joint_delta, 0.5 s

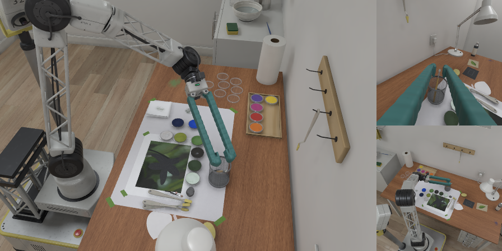R joints -25 8 121 -74 71 -55, 767 -80 150, 46 -79 -41, -86 -50 0, 26. Torso joints 35. Camera 767 -775 1013, -12 69 -71, 99 17 0

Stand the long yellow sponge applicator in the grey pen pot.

R477490489519524485500
